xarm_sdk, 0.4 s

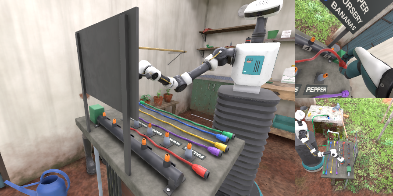R 556 -613 140, 13 -24 -96, 84 -49 23, 18, tips 16 33 123, 24 65 125, 7 67 125, -10 43 56, -22 42 51. Base. Camera 1090 -98 358, -81 -51 -29, -54 84 2
arm.set_servo_cartesian([556.4, -612.9, 139.7, 166.4, 7.7, 57.8])
arm.set_gripper_position(161)
arm.move_thumb(16.2, 33.2, 123.0)
arm.move_index(23.9, 65.3, 124.9)
arm.move_middle(7.0, 67.3, 124.5)
arm.move_ring(-10.0, 42.8, 55.9)
arm.move_little(-21.8, 42.0, 50.8)
base.move(0.0, 0.0, 0.0)

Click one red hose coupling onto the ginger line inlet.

arm.set_servo_cartesian([559.8, -554.4, 155.8, 164.5, -9.4, 51.8])
arm.set_gripper_position(28)
arm.move_thumb(18.1, 60.8, 111.2)
arm.move_index(22.0, 52.0, 120.9)
arm.move_middle(5.1, 51.0, 118.5)
arm.move_ring(-10.1, 43.0, 55.8)
arm.move_little(-21.5, 42.0, 50.8)
base.move(0.1, 0.0, 0.0)
